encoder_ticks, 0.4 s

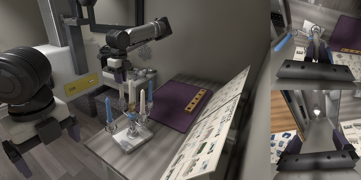R joints 111 57 -87 98 -76 108 -136, 500 -340 332, 0 0 -100, 0 100 0, 94. L joints 119 26 -90 123 -61 86 -84, 339 43 307, 0 -1 -100, 0 100 -1, 16. Torso joints 357. Base. Camera 779 -399 593, -55 68 -48, 79 62 -2
3305,2693,1054,3160,1188,3276,497,94,3399,2344,1026,3448,1349,3032,1097,16,357,0,0,2048

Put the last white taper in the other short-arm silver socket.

3305,2693,1054,3160,1188,3275,497,94,3384,2344,1016,3462,1328,3020,1107,11,357,0,0,2048
